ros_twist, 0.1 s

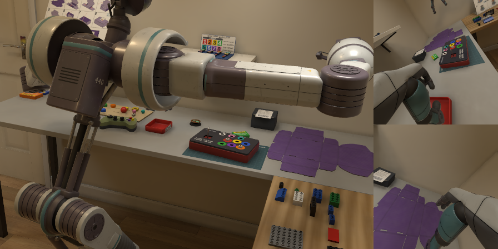R 714 -635 283, 0 1 -100, 99 -16 0, 119, tips 21 -14 152, 30 130 154, 6 130 155. L 607 135 112, 1 0 -100, -59 81 -1, 22, tips 25 -29 133, 25 -88 135, 9 -54 93. Base. Camera -881 -785 729, 83 43 -36, 48 -88 5

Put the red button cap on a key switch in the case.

right_twist: {linear: {x: 0.000, y: 0.000, z: 0.000}, angular: {x: 0.00, y: 0.00, z: 0.00}}
right_gripper: {position: 0.119}
right_thumb: {thumb_x: 0.000, thumb_y: 0.000, thumb_z: 0.000}
right_index: {index_x: 0.000, index_y: 0.000, index_z: 0.000}
right_middle: {middle_x: 0.000, middle_y: 0.000, middle_z: 0.000}
left_twist: {linear: {x: 0.018, y: 0.251, z: 0.001}, angular: {x: 0.01, y: -0.02, z: 0.31}}
left_gripper: {position: 0.022}
left_thumb: {thumb_x: 0.000, thumb_y: 0.000, thumb_z: 0.000}
left_index: {index_x: 0.000, index_y: 0.000, index_z: 0.000}
left_middle: {middle_x: 0.000, middle_y: 0.000, middle_z: 0.000}
cmd_vel: {linear: {x: 0.000, y: 0.000}, angular: {z: 0.00}}
